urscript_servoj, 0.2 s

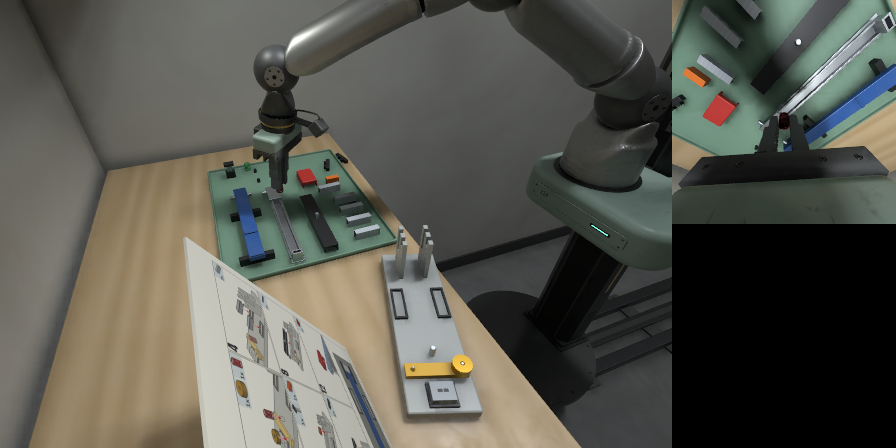R joints 11 52 -10 65 6 57 22, 691 -204 74, 9 -7 -99, 68 73 0, 15. Torso joints 486. Camera 801 447 469, -26 -74 -62, -94 35 -2
servoj([0.1937, 0.9024, -0.1796, 1.1430, 0.1127, 1.0009, 0.3919])
rq_move(220)
set_torso([0.486])

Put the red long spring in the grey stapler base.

servoj([0.0959, 0.8294, -0.1840, 1.2849, 0.0998, 0.9477, 0.4588])
rq_move(229)
